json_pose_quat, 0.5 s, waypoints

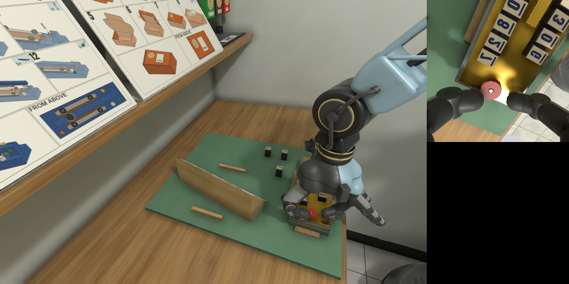R 645 196 55, 1 0 -100, -91 -42 -1, 25, tips 0 -28 158, 30 125 157, 0 20 159, -30 122 159. Camera 696 589 511, 37 -74 -56, -91 -40 -8
{"arm": {"position": [0.645, 0.196, 0.055], "rotation": [0.002, -0.842, 0.539, -0.003], "gripper": 0.025, "thumb": [0.000, -0.028, 0.158], "index": [0.030, 0.125, 0.157], "middle": [0.000, 0.020, 0.159], "ring": [-0.030, 0.122, 0.159]}}

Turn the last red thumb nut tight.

{"arm": {"position": [0.654, 0.173, 0.054], "rotation": [0.000, -0.842, 0.540, -0.002], "thumb": [0.000, -0.025, 0.158], "middle": [0.000, 0.024, 0.160], "ring": [-0.030, 0.125, 0.156]}}
